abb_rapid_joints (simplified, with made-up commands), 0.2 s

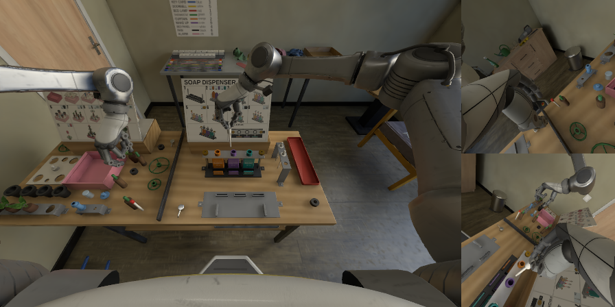R joints 89 46 -87 84 -51 53 126, 589 10 313, 0 0 -100, -11 99 0, 3, tips 17 38 133, 25 59 135, 6 55 135, -11 47 61. L joints 92 75 -106 95 -63 101 18, 470 372 273, 0 -1 -100, 98 -21 0, 42, tips 14 -21 134, 25 -80 136, 7 -79 135, -11 -44 71. Torso joints 793. Base. Head 0 50. Camera 134 1 687, 64 0 -77, 0 -100 0
T_ROB_R: MoveAbsJ [89.4,45.9,-86.5,84.4,-51.1,53.3,125.9], v10, fine, tool0;
T_ROB_R: g_MoveTo 2.7;
T_ROB_R: Set_thumb [16.5,37.9,133.4];
T_ROB_R: Set_index [25.5,58.7,135.5];
T_ROB_R: Set_middle [6.1,55.1,134.5];
T_ROB_R: Set_ring [-10.9,46.7,60.5];
T_ROB_L: MoveAbsJ [91.9,75.1,-105.5,95.1,-63.1,101.0,18.3], v10, fine, tool0;
T_ROB_L: g_MoveTo 42.0;
T_ROB_L: Set_thumb [13.8,-21.4,134.1];
T_ROB_L: Set_index [25.3,-79.8,135.6];
T_ROB_L: Set_middle [7.0,-79.3,135.3];
T_ROB_L: Set_ring [-10.6,-43.6,71.1];
Set_torso [793.0];
Set_base [0.0,0.0,0.0];
Set_head [0.0,50.1];

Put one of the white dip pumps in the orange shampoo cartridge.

T_ROB_R: MoveAbsJ [90.3,39.7,-87.2,79.7,-51.5,51.6,127.1], v300, fine, tool0;
T_ROB_R: g_MoveTo 0.0;
T_ROB_R: Set_thumb [16.4,50.2,129.2];
T_ROB_R: Set_index [23.5,50.0,132.2];
T_ROB_R: Set_middle [5.8,49.9,131.8];
T_ROB_R: Set_ring [-10.9,46.8,60.6];
T_ROB_L: MoveAbsJ [91.9,75.1,-105.5,95.2,-63.0,101.0,18.4], v10, fine, tool0;
T_ROB_L: g_MoveTo 42.2;
T_ROB_L: Set_thumb [13.7,-21.8,133.5];
T_ROB_L: Set_index [25.3,-79.6,135.6];
T_ROB_L: Set_middle [6.9,-79.3,135.4];
T_ROB_L: Set_ring [-10.6,-43.6,71.2];
Set_base [0.1,0.0,0.0];
Set_head [0.1,50.0];
